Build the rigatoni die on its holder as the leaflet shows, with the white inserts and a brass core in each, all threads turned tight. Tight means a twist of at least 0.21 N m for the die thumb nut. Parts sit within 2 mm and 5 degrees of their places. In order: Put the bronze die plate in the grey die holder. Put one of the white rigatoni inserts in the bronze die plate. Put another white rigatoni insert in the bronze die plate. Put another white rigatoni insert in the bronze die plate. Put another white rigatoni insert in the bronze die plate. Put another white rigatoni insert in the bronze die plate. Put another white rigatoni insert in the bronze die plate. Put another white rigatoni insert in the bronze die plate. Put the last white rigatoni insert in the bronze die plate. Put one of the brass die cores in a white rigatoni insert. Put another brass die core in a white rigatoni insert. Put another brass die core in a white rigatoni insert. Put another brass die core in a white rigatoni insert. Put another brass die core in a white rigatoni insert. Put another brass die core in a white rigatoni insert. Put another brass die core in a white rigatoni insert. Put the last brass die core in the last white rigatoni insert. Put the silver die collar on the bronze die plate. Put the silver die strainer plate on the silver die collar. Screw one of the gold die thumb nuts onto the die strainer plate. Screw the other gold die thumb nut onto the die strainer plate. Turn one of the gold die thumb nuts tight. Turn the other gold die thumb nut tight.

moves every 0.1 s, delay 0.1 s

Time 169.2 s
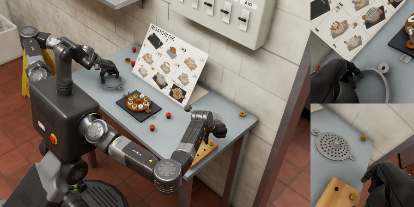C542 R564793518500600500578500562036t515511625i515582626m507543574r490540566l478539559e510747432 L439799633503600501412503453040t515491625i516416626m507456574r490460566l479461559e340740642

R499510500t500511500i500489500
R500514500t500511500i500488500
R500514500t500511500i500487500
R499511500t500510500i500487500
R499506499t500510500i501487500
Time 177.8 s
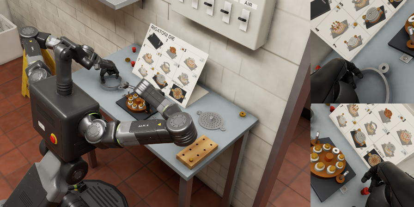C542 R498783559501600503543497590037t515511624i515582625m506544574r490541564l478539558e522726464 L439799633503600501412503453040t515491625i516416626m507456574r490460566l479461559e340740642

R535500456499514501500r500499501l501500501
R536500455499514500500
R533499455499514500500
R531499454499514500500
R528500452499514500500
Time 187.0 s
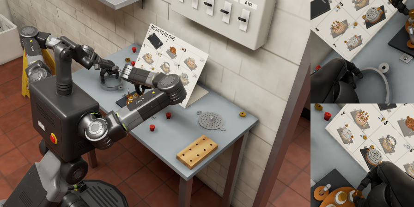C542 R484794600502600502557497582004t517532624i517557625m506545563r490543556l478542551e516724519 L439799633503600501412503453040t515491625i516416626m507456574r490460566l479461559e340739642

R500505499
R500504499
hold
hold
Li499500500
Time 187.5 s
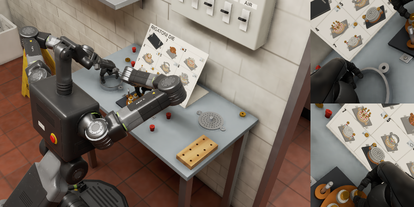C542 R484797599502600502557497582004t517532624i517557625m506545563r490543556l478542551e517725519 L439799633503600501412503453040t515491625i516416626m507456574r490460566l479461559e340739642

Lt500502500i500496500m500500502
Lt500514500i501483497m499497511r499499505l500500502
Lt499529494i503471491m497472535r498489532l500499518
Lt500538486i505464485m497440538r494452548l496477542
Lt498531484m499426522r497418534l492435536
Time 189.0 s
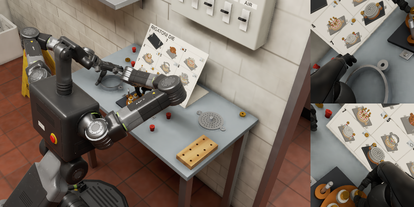C542 R483796599502600502557497582004t516533624i516558625m506545562r490543556l478542551e517725519 L439803634503600501412503453096t515533609i521373609m504372611r488374609l470378587e341741643

L500504499t500498502i500501501m500502501
Lt500502499i500501501
Lt500498501
Lt500493504i500504502m500501501
Lt500499500i501500500m500499500
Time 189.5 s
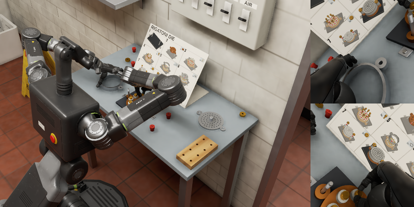C542 R483796599502600502557497582004t516533624i516558625m506545562r490543556l478542551e517725519 L439806634503600501412503453096t515530611i521375611m504374611r488374609l470378587e342742643

R500500499t501511497i502489496 L500499499t500502500i501501501m500501502r500503502l501502503
Rt500503499i500497499 L501501499t500498502i500505505m500507506r500508507l502507507
Rt500499500i500501500 L501502500501500500500t500492506i500510508m500512509r500512509l502511510
R500501499t500499500i500501500 Lt500491505i500511508m500512508r500512508l501512510
R500500499t500498500i500502500 Lt500498502i500512508m500512507r500509505
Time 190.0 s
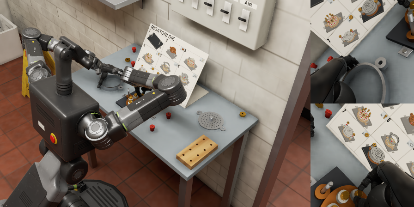C542 R484797600502600502557497582005t516532624i516559625m506545563r490543556l478542551e517725519 L440807634503600501412503453096t515526615i521380616m504380617r488381615l472386595e342742643

R500495499t500498500i499502500 Lt500495502i499505501m500502499r500502501l499499499
R499489498t500494500i499509500m500500502r500499502l500499501 Lt500479508i499512503m500505499r500502500
R500486498t499488500i499513500m500499505r500499504l501498503e498490496 Lt501461510i499519504m500507499r500499499
R502487497t499488500i500514500m500497506r500499503l501498505 Lt501463509i499519505m500510501r501505501
R508491496t499493500m500500505r500499506l500500504 Lt501460507i499524507m500516504r501507502l499500500
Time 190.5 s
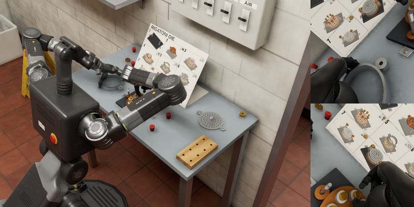C542 R483794599502600502557497582016t516525624i515568625m506545565r490542558l478541552e516723519 L440807634503600502412503453096t516521618i522385618m504384619r487386618l472392600e342742643

R514495494m500500506l500499503 L500500499i498525507l500502501
R522497490m500500505r500499505l500500502 Lt500461506r501506502
R528497487m500500504r500500502l500500502 Lm501516504
R533498485r500500502l500500502
R536499484e510502469 L500499499
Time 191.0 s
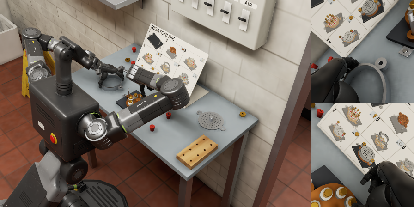C542 R492791596502600502557497582027t515518624i515576626m506543573r490540565l478540558e520723510 L440807634503600502412504453096t516519619i522386619m504385620r487387618l473397603e342742643

R539499483500501500500 L499496499
R540498482l501500501 L499492498
R539499482499501501500 L500486498
R539500482499501501500 L501481498t498461506r501506502
R540500482e504506472 L501478498
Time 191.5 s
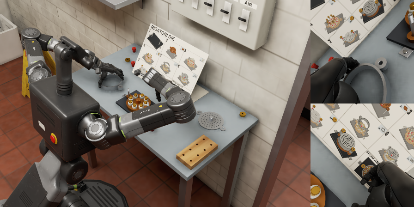C542 R514791587501600501558498581027t515518624i515576626m506544574r490540566l479539559e525726491 L439804634503600502412503453096t517519619i522386619m504385621r487388618l473398603e341741643

R540499482500502500500e502504475 L501474498
R539498483e502506476 L502474496t497462506r501507502
R539500482e501507479 L504476495
R539500482500501501500 L506479492500501500500
R539499483 L508480491t496463506r502508502
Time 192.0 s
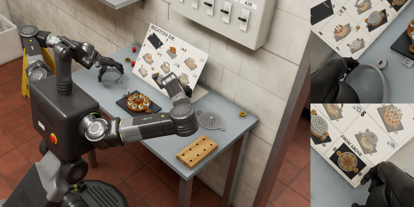C542 R532791578501600500560499580027t515518624i515576626m506544574r490540566l479539560e526729480 L440794633503600502412503453096t517519619i521385619m504384621r487387618l473398603e341738642

R539499483500501500500 L510482488500501500500
R539500482500501500500 L511484487e516486503
R539501483500501500500 L513486484500501500500e518484503
R538501484500501500500 L514488482500501500500t495463506e522485503
R534503485 L515491481501502500500e524486503
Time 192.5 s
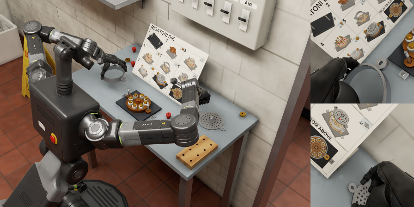C542 R555792569500600500561500579027t515518624i515576626m506544574r490540566l479539560e526734472 L447786626503600501411503455096t516520619i521385619m504384621r488387618l473397603e351731644

R529503487 L517491479e527486503
R522505489 L519493477500502500500e532484501
R517505492 L521495475500502500500e536485500
R511507494 L524496471500502500500e541485499
R505507496 L526497468500502499500e544486497
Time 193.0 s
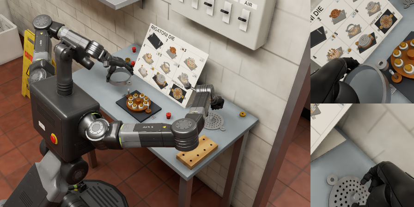C542 R567794563500600500562500579027t515518624i515576626m506544574r490540566l479539560e526736470 L455783616503600502410503457096t514520619i522386619m504385621r488387618l473397603e364724644

R501504498 L528497467500503499500e548487493
L528498466e549489491
R499499500 L528499466500502500500t498463506r502509503e549490488
L527499467500502500500e546492486
L523500471e540495486
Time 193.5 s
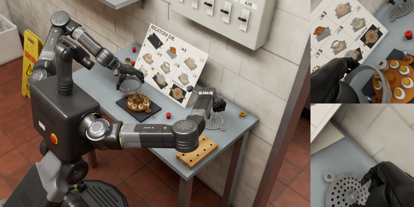C542 R569797562500600500562500579027t515518624i515576626m506544574r490540566l479539560e526737470 L472784597503600502408503461096t514520619i522386619m504385621r488387618l473397603e393717639

L518501477e532499488
L512501485t499464506r502510503e522500491
L507502490e514500494
L503500495e507500497
Le503499498
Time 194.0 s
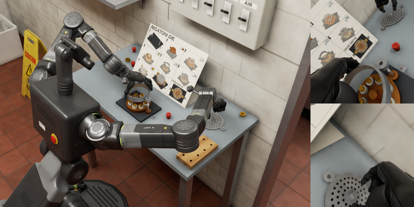C542 R569797562500600500562500579027t515518624i515576626m506544574r490540566l479539560e526737470 L480786588502600501408503462096t515520619i522386619m504385621r488388618l473397603e404717634

hold
hold
L498498500
Lt497465506i497524507r502511503
L498498501
R497498501 L497498502
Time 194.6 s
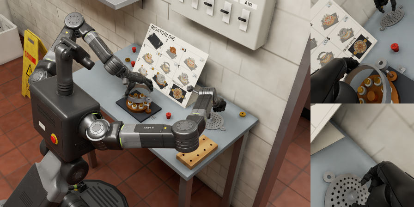C542 R569797562500600500562500579027t515518624i515576626m506544574r490540566l479539560e526737470 L480786587503600501408503462096t516520619i522385619m504385621r488388618l473397603e404717634

hold
hold
hold
L498498499501501500500
L497499498
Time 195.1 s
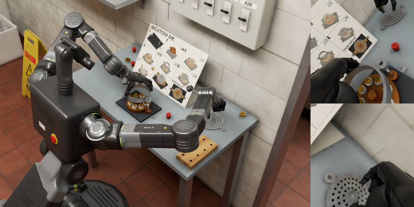C542 R569797563500600500562500579027t515518624i515576626m506544574r490540566l479539560e526737470 L479786588503600501408503462096t516520619i521385619m504385621r488388618l473396602e403717635

L497500499
L498501499
L498503500
L499505500t496466506m502516503r502512504
L499508500
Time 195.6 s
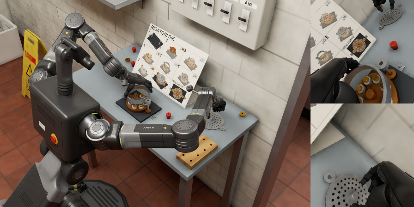C542 R569797563500600500562500579027t515518624i515576626m506544574r490540566l479539560e526737470 L479788587503600502407503463096t516520619i521385619m504385621r488388619l473396602e404718635

L499511500
L498515500r502513504
L498516499
L498514499
L498511499i498524506r502514504e505506500
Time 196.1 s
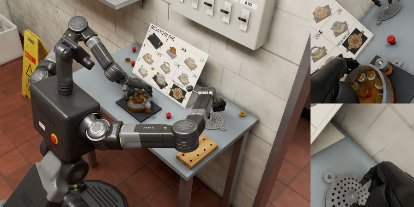C542 R569797563500600500562500579027t515518624i515576626m506544574r490540566l479539560e526737470 L479797588503600502407503463096t515520619i521386619m504385621r487388620l473396602e407723636

L498506499e503503500
Le501500500
hold
hold
R499505501500501500500t500505501i500495500 Lt498482505i499512504m501507501r501507502
R500511501 Lt500499500i500500501m500500501r500500501l500500501
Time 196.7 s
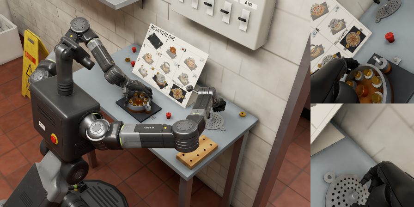C542 R569797563500600500562500579027t515518624i515576626m506544574r490540566l479539560e527737470 L479799588503600502407504462096t515521619i521386619m504385621r487388620l473396602e408724636

R500514501t500504500i500495500 L499497500t500501499i500499499m500499499r500499499l500499500
R500513500t500505500i500495500e501501505 L499495500t500502499i500500499m500499499r500499499l500498499
R499511500t500505500i500495500e501502504 L499491500t500502499i500499499m500499498r500499498l500497498
R499507500i500494500 L498486500t499503499i500497498m500498498r500498498l500497498
Rt500505500i500494500 L498482500t500507495i500492494m500493494r501492494l500490493
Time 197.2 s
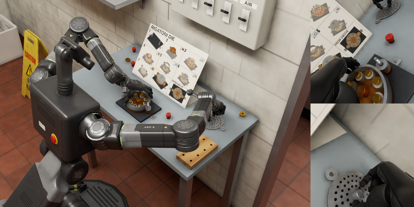C542 R569803563500600500562500578016t515525625i515569626m506544574r490540566l479539560e527738472 L479797587503600502407503463096t516523618i521384618m504383620r487386618l473394601e407723636

Rt500505500i500494500 L497481501t501507495i500495495m500494495r501492494l499486489
Rt500505500i500494500 L496485506t500504496i500497497r500492494
Rt500500499i501494500 L493492512r500496497
Ri501494500 L488495521l499497497e477500509
Rt500502499i500497499 L484497529e468501512
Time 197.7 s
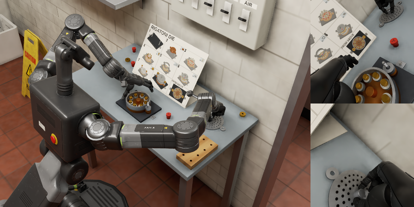C542 R569805563500600500562500578007t515529625i516560626m506544574r490540566l479539560e527739472 L478790590503600502407503463096t516530612i522378613m504377614r488376611l472382592e402720637

Rt501517496i502487495m500500499r500500499l500500499 L480498536e459503514
Rt503531489i505475488m500500497r500500497l500500497 L477498541500499500500
Rt505539482i507466481 L475498544
Rm500500497r500500497l501500497 L475499544500499500500
Ri507466480m500500497r500500497l501501498 L476499544500499500500e452511506
